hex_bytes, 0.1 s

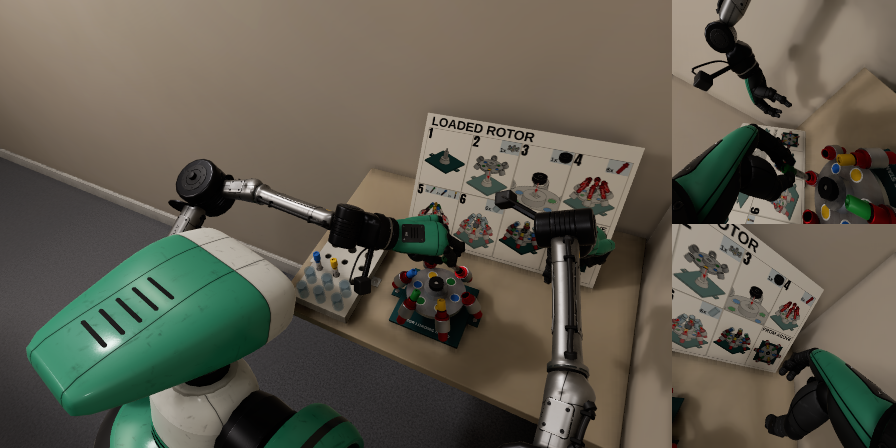R 321 659 463, 0 100 0, 76 0 65, 59, tips 15 10 124, 24 83 126, 6 84 125, -10 40 66, -21 39 59. L 125 680 510, 43 87 26, -90 38 21, 7, tips 15 -36 124, 24 -56 125, 6 -58 125, -11 -42 56, -22 -42 51. Base. Camera 806, -9 73 67, 99 12 0

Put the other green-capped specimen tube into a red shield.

8008008008008008006378008008008008008008008008008008008008008008007FD7FA840800800800FFF800800800800800800800800800800800800800800800800800800
